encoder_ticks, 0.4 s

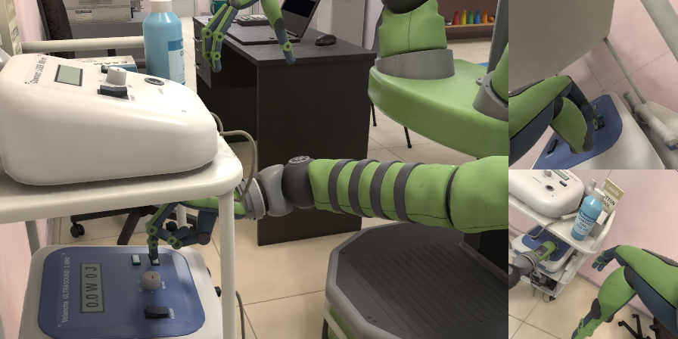R joints -35 25 2 122 -77 37 96, 520 10 831, 0 0 -100, 100 0 0, 118, tips 15 -28 141, 23 110 144, 6 110 144. L joints 55 92 56 110 -20 -58 -81, 737 182 584, 67 -4 -74, -74 4 -67, 0, tips 22 -48 91, 15 -42 144, 7 -34 81. Torso joints 286. Camera 826 916 1025, -29 -87 -39, -95 32 0
1649,2335,2072,3436,1172,2473,3142,118,15,-28,141,23,110,144,6,110,144,2678,3091,2690,3300,1821,1383,1121,0,22,-48,91,15,-42,144,7,-34,81,286

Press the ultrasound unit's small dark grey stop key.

1650,2335,2072,3435,1172,2473,3140,118,15,-28,141,23,110,144,6,110,144,2678,3098,2684,3289,1811,1388,1128,0,23,-49,92,15,-40,143,6,-33,81,286
